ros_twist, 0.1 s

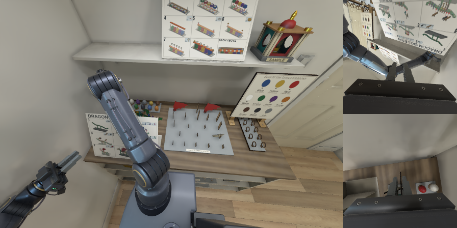R 482 -650 192, 35 -5 -94, -7 -100 2, 13. L 398 -231 271, -56 -82 14, 82 -57 -8, 18. Base. Head -86 49. Camera -21 -80 761, 5 -65 -76, -100 -7 0

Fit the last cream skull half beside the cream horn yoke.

right_twist: {linear: {x: -0.098, y: 0.042, z: 0.079}, angular: {x: -0.38, y: 0.09, z: 0.54}}
right_gripper: {position: 0.013}
left_twist: {linear: {x: 0.000, y: 0.000, z: 0.000}, angular: {x: 0.00, y: 0.00, z: 0.00}}
left_gripper: {position: 0.018}
cmd_vel: {linear: {x: 0.000, y: 0.000}, angular: {z: 0.00}}
head: {pan: 0.00, tilt: 0.00}
